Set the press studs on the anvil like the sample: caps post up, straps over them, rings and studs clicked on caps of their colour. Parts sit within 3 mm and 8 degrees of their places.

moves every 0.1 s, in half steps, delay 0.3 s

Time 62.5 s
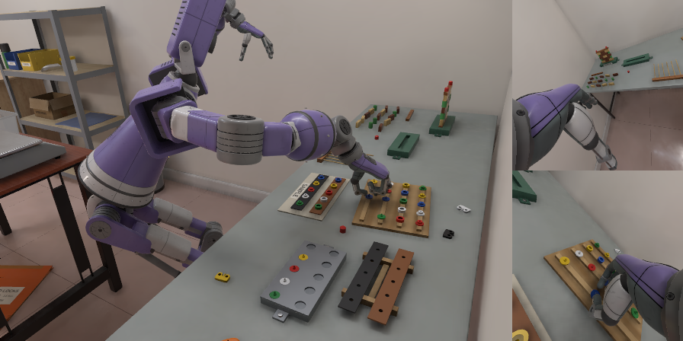C525 R565631477500600500599500488005t517532607i518562608m507544574r490540566e483567433 L492558639500600500401500487096t515512623i521394624m504394625r487393622e415553666

Ri501494500
Rt500501500i501494500
Rt500502500i500496499
Rt500503500
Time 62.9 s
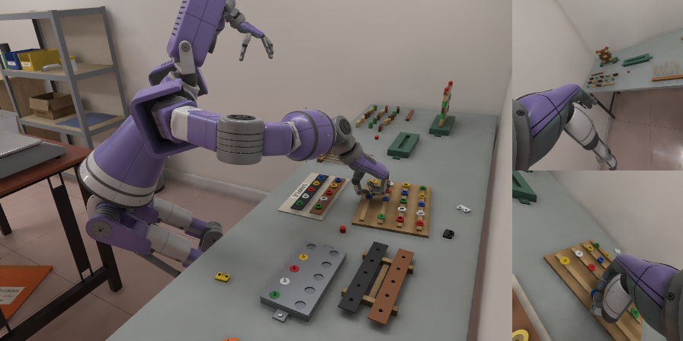C525 R565631477500600500599500488000t517537607i519555609m507544574r490540566e483567433 L492558639500600500401500487096t515512623i521394624m504394625r487393622e415553666

Rt500500499i500498499
Rt501501498i501497498m500500498r500501498
Rm500500497r500500497
Rt500502499m500500497
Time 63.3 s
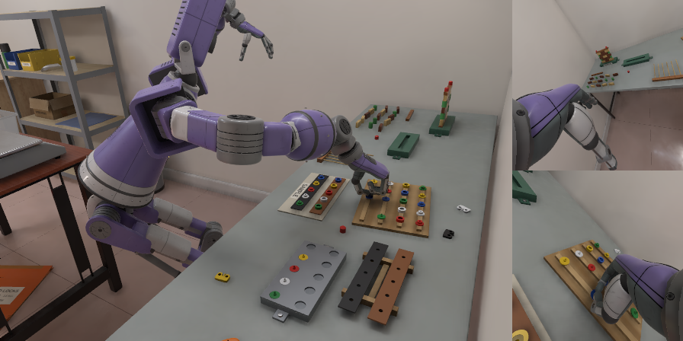C525 R565630477500600500599500488000t517538607i519552608m507544574r490540566e483567433 L492558639500600500401500487096t515512623i521394624m504394625r487393622e415553666

Rt500503499m500500497r500500497
Rm500500497
Rr500501498
R500500500
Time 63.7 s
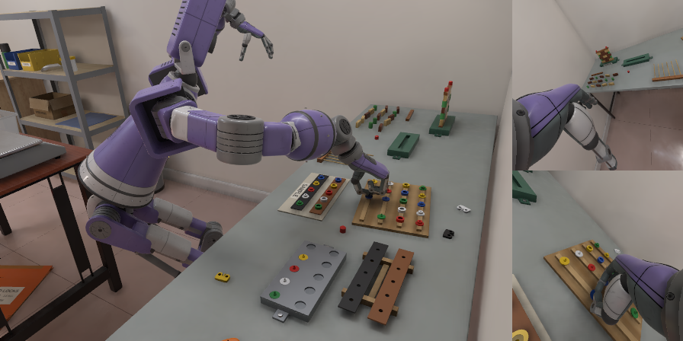C525 R565630477500600500599500488000t518537606i520551608m507544571r490540563e483567433 L492558639500600500401500487096t515512623i521394624m504394625r487393622e415553666

R500492500
R497480497
R489468488
R478462474498500499500
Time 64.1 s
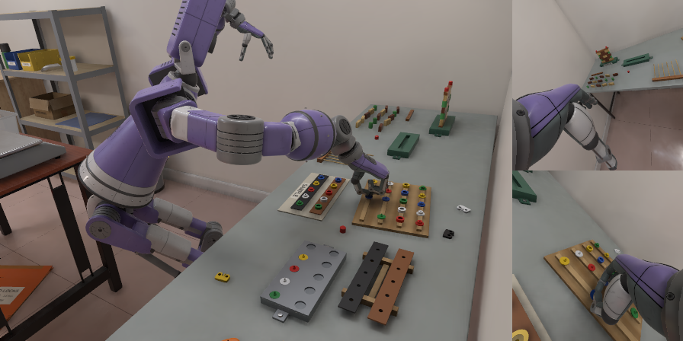C525 R565630477500600500599500488000t518538606i520551608m507544569r490541561e483567433 L492558639500600500401500487096t515512623i521394624m504394625r487393622e415553666

R459468453494500501500
R442480436492500501500
R432492422487500503500
R429498420485500503500
